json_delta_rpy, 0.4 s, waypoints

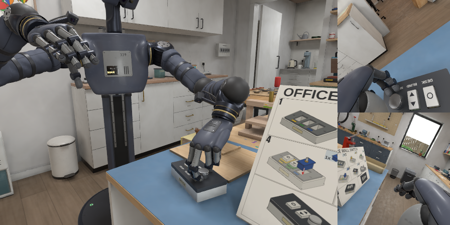R 638 -118 301, 28 43 -86, 86 28 42, 96, tips 15 -12 123, 21 106 124, 4 106 125, -13 107 122, -28 104 102. L 676 139 51, 0 0 -100, -42 91 0, 35, tips 14 -22 124, 24 -72 125, 5 -72 125, -10 -41 59, -21 -39 54. Base. Camera 1099 -92 315, -92 31 -23, 32 95 -2

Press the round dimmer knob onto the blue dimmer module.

{"right": {"position": {"x": -0.2, "y": -0.1, "z": 0.1}}, "left": {"position": {"x": -0.7, "y": 2.5, "z": 28.7}, "grip": 0.37, "thumb": {"thumb_x": 0.3, "thumb_y": 0.3, "thumb_z": 0.0}, "index": {"index_x": -0.3, "index_y": -0.7, "index_z": 0.0}, "middle": {"middle_x": 0.2, "middle_y": -0.8, "middle_z": 0.0}, "ring": {"ring_x": 0.0, "ring_y": -1.1, "ring_z": 5.7}, "little": {"little_x": 0.0, "little_y": -0.1, "little_z": 3.5}}}
